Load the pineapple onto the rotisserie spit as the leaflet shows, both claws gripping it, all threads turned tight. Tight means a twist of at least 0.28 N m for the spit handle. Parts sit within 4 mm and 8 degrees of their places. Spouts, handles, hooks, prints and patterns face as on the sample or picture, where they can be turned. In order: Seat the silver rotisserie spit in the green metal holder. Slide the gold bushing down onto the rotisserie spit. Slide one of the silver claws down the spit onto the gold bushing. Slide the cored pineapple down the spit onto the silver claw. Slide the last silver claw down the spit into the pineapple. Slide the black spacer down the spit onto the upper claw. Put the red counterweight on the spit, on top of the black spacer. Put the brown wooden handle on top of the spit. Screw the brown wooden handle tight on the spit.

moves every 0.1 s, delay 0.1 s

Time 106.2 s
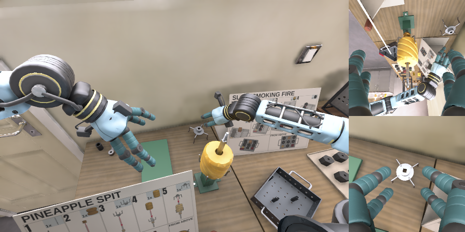C547 R540628364473580553590502544043t519470631i519529631m481530631r481470631e613567283 L479578302556583507489498599112t518566631i519434631m481434631r481566631e386544260 E487547

R479542526500514499500 L430475482499485500500
R485535519500510499500 L430475482499485500500
R491525511501506499500 L430477483499485500500
R496517505 L431482483499485501500
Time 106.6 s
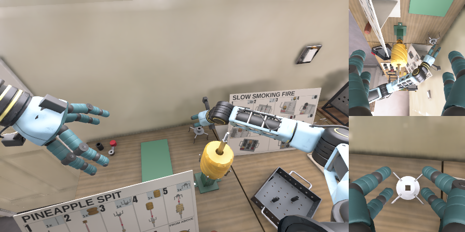C547 R534641372481581555595501530043t519470631i519529631m481530631r481470631e601579293 L458570297555582517473499596112t518566631i519434631m481434631r481566631e375546236 E487547

L432492482499484500500
R501503500500501500500 L433502482499483500500
L434515481499483500500
Re499499501 L435525481500482500500e513517441
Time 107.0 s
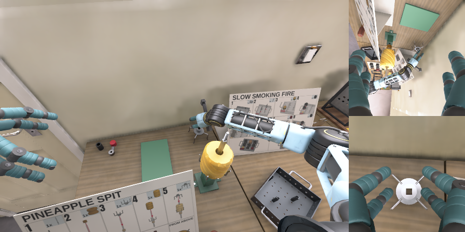C547 R533646374483581556596501528043t519470631i519529631m481530631r481470631e598582294 L430567291550582528452499588112t518566631i519434631m481434631r481566631e373551214 E487547

L435531480500482501500e517516445
L437532481500482501500e519516453
L444528483499485501500
L453522486499488500500
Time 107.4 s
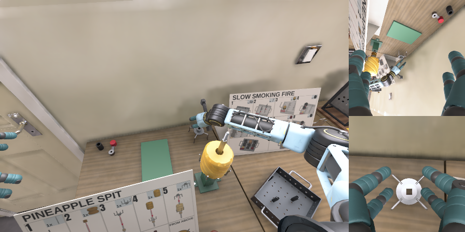C547 R533645374483581556596501527043t519470631i519529631m481530631r481470631e598582295 L408577285544581538435499576112t518566631i519434631m481434631r481566631e379556194 E487547

L466515490499491501500
L478508493
L490503496
R501500499
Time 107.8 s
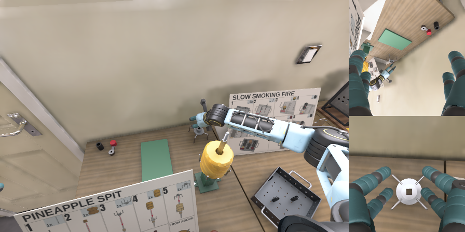C547 R533645374483581556596501527043t519470631i519529631m481530631r481470631e598582295 L396582282540582542428500569112t518566631i519434631m481434631r481566631e383558186 E487547

hold
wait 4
R502499500 L502499500
hold
hold
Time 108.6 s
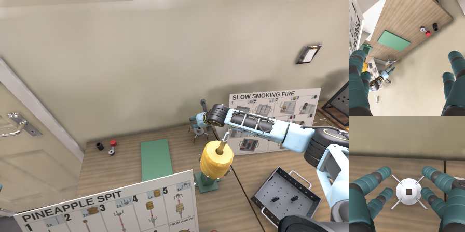C547 R533646374483581556596501527043t519470631i519529631m481530631r481470631e598582295 L395582282539582542427500569112t518566631i519434631m481434631r481566631e383558186 E487547

hold
R502502499
R502505499
R503511499
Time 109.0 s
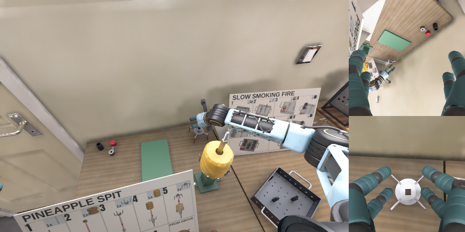C547 R533646375483581556596501527043t519470631i519529631m481530631r481470631e598582295 L395582282539582542428500569112t518566631i519434631m481434631r481566631e383558186 E487547

R502516500501500499500
R502519500
R501518499
R501513499
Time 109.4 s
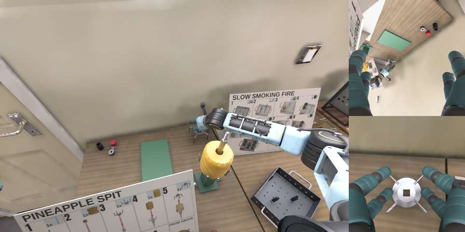C547 R534652375484581557596500527043t519470631i519529631m481530631r481470631e597584294 L395582282539582542427500569112t518566631i519434631m481434631r481566631e383558186 E487547

R501507499 L501500499
R500503499
hold
hold
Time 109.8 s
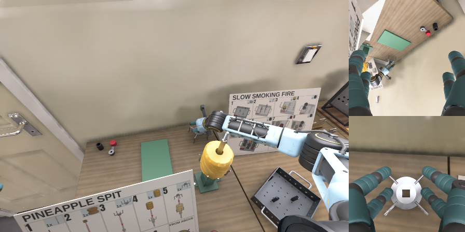C547 R534654375484581557596499527043t519470631i519529631m481530631r481470631e596585294 L395582283539582542427500569112t518566631i519434631m481434631r481566631e383558186 E487547

Rt500506500i500494500m500494500r500506500
Rt500502500i500498499m500497499r500503499
Rt500505499i500491498m500490498r500509498
Rt500505500i500495500m500495500r500505500
hold
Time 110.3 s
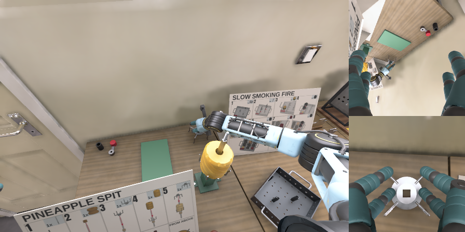C547 R534654375484581557596499527035t519474631i519525630m481525631r481475631e596585294 L395582283539582542427500569112t518566631i519434631m481434631r481566631e383558186 E487547

Rt500504501i500497501m500497501r500503501
Rt500502500i500499500m500499500r500502500
Rt500504499i500493498m500493498r500508498
R501500499t500508497i500487495m500485495r500515495
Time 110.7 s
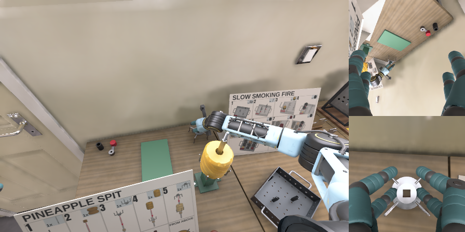C547 R534654375484581557596499527024t519480631i519520631m481521631r481478631e596585294 L395582283539582542427500569112t518566631i519434631m481434631r481566631e383558186 E487547

Rt500510496i500483494m500481493r500519493
hold
Ri500494497
Rt500493503i500513505m500499500r500502500
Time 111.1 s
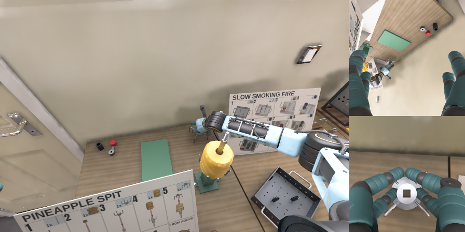C547 R534655375484581557596499527000t519490627i519505625m481520631r481480631e596585294 L395582283539582542427500569112t518566631i519434631m481434631r481566631e383558186 E487547

Ri500514506
R501499499t500493503m500498500r500503500
R501498499m500496500r500504500
R501495500t500499501r500505500
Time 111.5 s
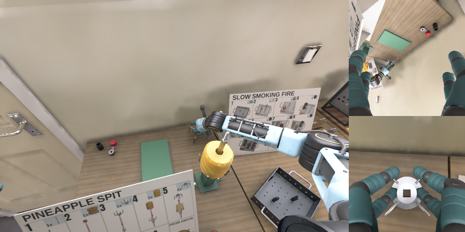C547 R534654375484581557596499527019t519482630i519517631m481521631r481479631e596585294 L395582283539582542427500569112t518566631i519434631m481434631r481566631e383558186 E487547

R501488500r500506499
R500482499m500495499
R501482499m500494499r500506499e504490502
R501485499m500494499r500506499
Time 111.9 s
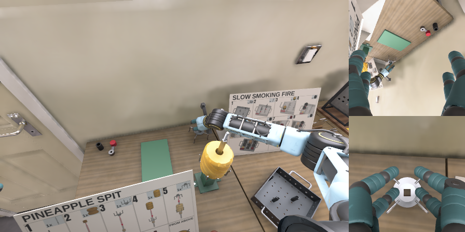C547 R534650375484581557596499527020t519481631i519518631m481519632r481482631e597584294 L395582282539582542427500569112t518566631i519434631m481434631r481566631e383558186 E487547

Rm500499500r500500499
R500496499m500502500r500498500
Rr500497500
hold
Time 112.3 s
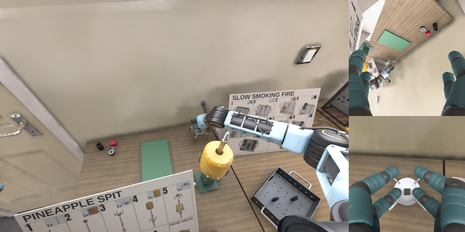C547 R534648375484581557596499527020t519482631i519518631m481517631r481483631e597582295 L395583283539582542427500569112t518566631i519434631m481434631r481566631e383558186 E487547

hold
Rt500489500i500512500m500512500r500488500
hold
hold
Ri500504500
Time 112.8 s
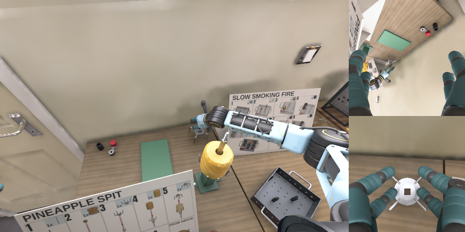C547 R534648375484581557596499527036t519474631i519526631m481526631r481475631e597582295 L395583283539582542427500569112t518566631i519434631m481434631r481566631e383558186 E487547

hold
hold
R501501499
R501502499
R501506500500500501500
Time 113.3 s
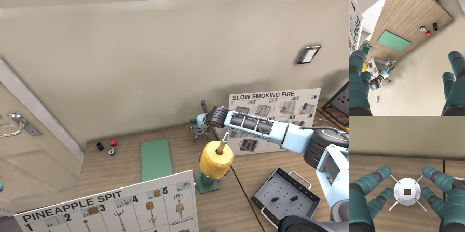C547 R534648375484581557596499527043t519471631i519529631m481530631r481471631e597582295 L395583283539582542427500569112t518566631i519434631m481434631r481566631e383558186 E487547

R501510500
R501514500
R501514499
R501512499
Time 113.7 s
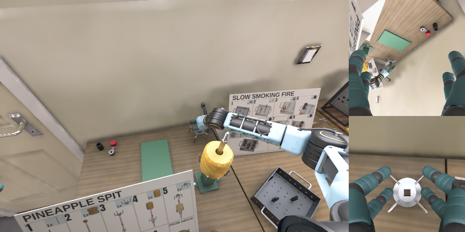C547 R534651375484581557596500527043t519471631i519529631m481530631r481471631e597583294 L395583283539582542427500569112t518566631i519434631m481434631r481566631e383558186 E487547

R501508499
hold
hold
hold
